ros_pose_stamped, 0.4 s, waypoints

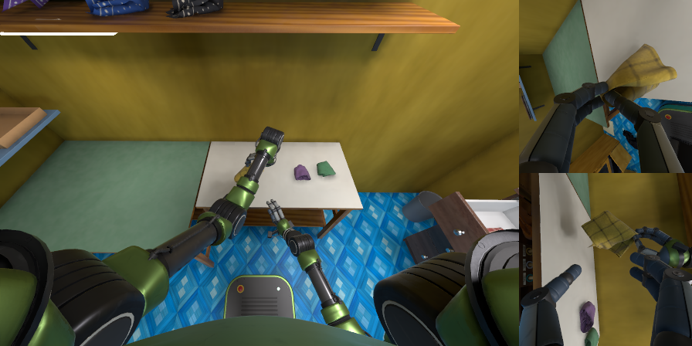R 457 -54 168, 88 48 -6, 7 0 100, 69, tips 0 -44 146, 12 43 147, -12 43 146. L 645 45 267, 25 64 -72, -29 -66 -69, 0, tips 0 7 145, 12 -5 147, -12 -7 146. Base. Head 0 54. Camera 106 -1 948, 58 0 -81, 0 -100 0
right_pose: {position: {x: 0.4571, y: -0.0541, z: 0.1675}, orientation: {x: 0.383, y: 0.619, z: 0.596, w: 0.338}}
right_gripper: {position: 0.0693}
right_thumb: {thumb_x: 0.0000, thumb_y: -0.0438, thumb_z: 0.1457}
right_index: {index_x: 0.0115, index_y: 0.0426, index_z: 0.1465}
right_middle: {middle_x: -0.0115, middle_y: 0.0426, middle_z: 0.1464}
left_pose: {position: {x: 0.6450, y: 0.0445, z: 0.2672}, orientation: {x: -0.910, y: 0.183, z: -0.062, w: 0.366}}
left_gripper: {position: 0.0000}
left_thumb: {thumb_x: 0.0000, thumb_y: 0.0075, thumb_z: 0.1451}
left_index: {index_x: 0.0115, index_y: -0.0050, index_z: 0.1466}
left_middle: {middle_x: -0.0115, middle_y: -0.0073, middle_z: 0.1463}
base: {forward: 0.0000, left: 0.0000, turn_left: 0.000}
head: {pan: -0.001, tilt: 0.948}

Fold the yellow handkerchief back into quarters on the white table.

right_pose: {position: {x: 0.4572, y: -0.0540, z: 0.1675}, orientation: {x: 0.383, y: 0.619, z: 0.596, w: 0.338}}
right_gripper: {position: 0.0699}
right_thumb: {thumb_x: 0.0000, thumb_y: -0.0441, thumb_z: 0.1457}
right_index: {index_x: 0.0115, index_y: 0.0426, index_z: 0.1464}
right_middle: {middle_x: -0.0115, middle_y: 0.0426, middle_z: 0.1463}
left_pose: {position: {x: 0.6428, y: 0.0450, z: 0.2675}, orientation: {x: -0.896, y: 0.184, z: -0.059, w: 0.399}}
left_thumb: {thumb_x: 0.0000, thumb_y: -0.0024, thumb_z: 0.1402}
left_index: {index_x: 0.0115, index_y: 0.0039, index_z: 0.1425}
left_middle: {middle_x: -0.0115, middle_y: 0.0004, middle_z: 0.1425}
base: {forward: -0.0001, left: 0.0000, turn_left: 0.000}
